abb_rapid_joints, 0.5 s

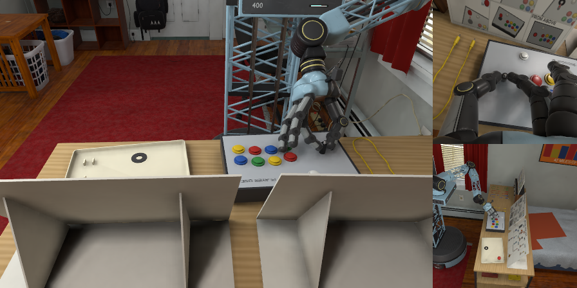R joints -69 89 -66 135 158 69 -12, 675 87 82, 73 10 -68, 23 -97 10, 9, tips 0 -18 176, 30 95 176, 0 15 178, -30 94 176. Torso joints 583. Camera 1319 -152 537, -81 -3 -59, -4 100 0
MoveAbsJ [-68.6,89.2,-65.8,135.3,157.5,69.2,-12.2], vmax, fine, tool0;
g_MoveTo 9.4;
Set_thumb [0.0,-18.0,175.6];
Set_index [30.3,94.8,175.9];
Set_middle [0.0,14.6,178.1];
Set_ring [-30.3,94.1,175.9];
Set_torso [583.4];

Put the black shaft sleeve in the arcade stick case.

MoveAbsJ [-68.9,89.0,-65.7,135.3,157.5,68.1,-11.7], vmax, fine, tool0;
g_MoveTo 12.1;
Set_thumb [0.0,-19.2,175.7];
Set_index [30.3,95.6,175.9];
Set_middle [0.0,15.8,178.1];
Set_ring [-30.3,94.1,175.8];
